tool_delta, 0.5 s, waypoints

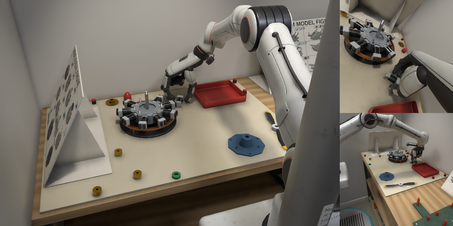R 28 595 1103, 0 100 1, -99 0 16, 39, tips 21 36 177, 34 97 178, 9 97 178, -14 57 94, -30 55 85. Base. Camera 628, -1 52 86, 100 2 0

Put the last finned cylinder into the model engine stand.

R500500500500500500490t501509499i500494500m500496500r500500499l500500500
